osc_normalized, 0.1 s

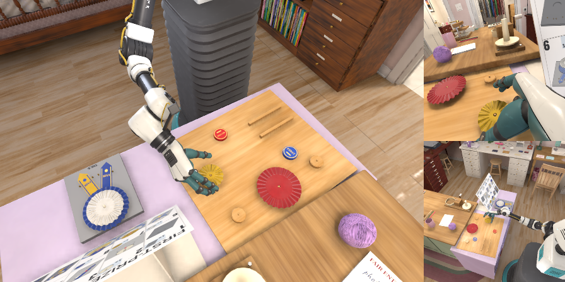R 596 -341 49, 35 69 -64, 92 -38 9, 96, tips 15 -10 124, 23 103 125, 6 103 125, -10 40 67, -21 39 59. Base. Camera 883 -484 693, -49 26 -84, 49 87 -2

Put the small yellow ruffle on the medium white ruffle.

[0.002, -0.001, -0.022, 0.004, 0.003, 0.003, -1.00, 0.000, 0.000, 0.000, 0.000, 0.000, 0.000, 0.000, 0.000, 0.000, 0.000, 0.000, 0.000, 0.000, 0.000, 0.000, 0.000, 0.000, 0.000]
